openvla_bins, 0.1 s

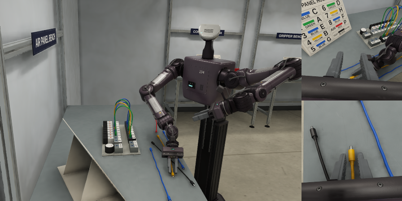R 112 360 1294, -3 87 -49, -100 -5 -3, 21. L 205 73 1133, -85 32 41, 34 -27 90, 33. Base. Camera 742, 5 -95 -30

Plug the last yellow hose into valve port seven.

128 129 128 128 128 128 49 128 128 128 128 128 128 77 128 128 128
